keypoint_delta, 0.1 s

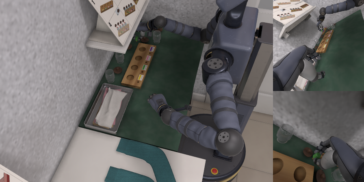R -59 1273 1421, -24 97 11, -88 -26 40, 11, tips 15 33 124, 23 59 125, 6 59 125, -10 43 56, -22 42 51. L 54 1216 848, -11 94 33, 29 35 -89, 40, tips 15 -19 124, 21 -74 125, 4 -74 126, -13 -75 122, -28 -77 110. Base. Camera 1372, -4 79 61, 100 5 0

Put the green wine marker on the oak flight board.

R508501463490497502508503492t501516495i499494498m500491496r500500500l500500501 L500500500499498504501502496t500499500m500500500l500500500 B500500500
